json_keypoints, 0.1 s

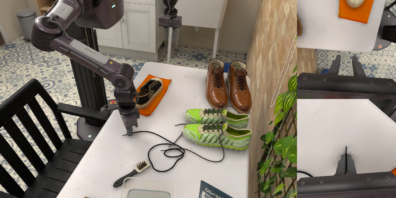R 376 -492 12, 1 0 -100, -62 78 -1, 3. L 400 60 186, 0 0 -100, -100 0 0, 30. Camera 698 -1146 775, -26 73 -63, 95 32 -2
{"right": {"points": [375.3, -491.8, 132.2, 383.5, -501.3, 12.3, 369.0, -482.9, 12.1]}, "left": {"points": [400.6, 59.3, 306.4, 375.3, 59.7, 186.5, 425.2, 59.6, 186.4]}}

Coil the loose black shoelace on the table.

{"right": {"points": [383.9, -512.7, 140.1, 391.0, -518.9, 20.1, 375.6, -506.0, 20.2]}, "left": {"points": [400.7, 59.2, 306.4, 375.4, 59.6, 186.5, 425.3, 59.5, 186.3]}}
